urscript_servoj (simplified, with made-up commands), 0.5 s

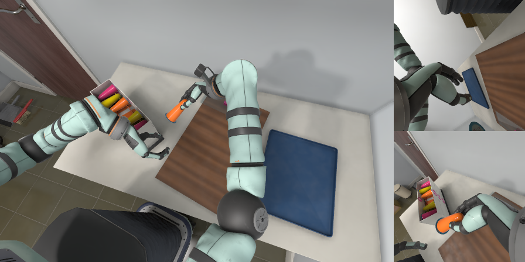R joints 69 26 -32 54 123 -105 63, 553 -44 299, -65 51 -57, 76 43 -48, 17, tips 13 24 104, 18 55 106, 3 54 105. L joints 41 24 -33 113 92 -87 -61, 423 -32 257, 61 -43 -67, 65 75 11, 34, tips 13 -16 105, 17 -63 106, 3 -62 105. Torso joints 323. Base. Camera 304 -234 760, 36 22 -91, 43 -90 -5
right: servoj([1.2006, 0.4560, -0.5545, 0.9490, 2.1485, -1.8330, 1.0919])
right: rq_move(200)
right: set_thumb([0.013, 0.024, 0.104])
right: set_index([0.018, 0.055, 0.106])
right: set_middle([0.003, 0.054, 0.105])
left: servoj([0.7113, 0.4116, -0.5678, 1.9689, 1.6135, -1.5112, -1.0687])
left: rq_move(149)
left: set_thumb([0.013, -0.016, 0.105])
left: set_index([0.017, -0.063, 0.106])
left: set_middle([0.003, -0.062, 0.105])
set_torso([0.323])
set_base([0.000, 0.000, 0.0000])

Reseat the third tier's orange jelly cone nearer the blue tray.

right: servoj([1.0269, 0.5573, -0.5015, 1.3693, 2.0681, -1.7843, 1.1266])
right: rq_move(247)
right: set_thumb([0.015, 0.034, 0.101])
right: set_index([0.017, 0.047, 0.104])
right: set_middle([0.003, 0.051, 0.104])
left: servoj([0.7660, 0.4095, -0.5187, 1.9300, 1.6431, -1.4822, -0.9814])
left: rq_move(136)
left: set_thumb([0.013, -0.014, 0.105])
left: set_index([0.018, -0.065, 0.106])
left: set_middle([0.003, -0.064, 0.105])
set_base([0.000, 0.000, -0.0002])
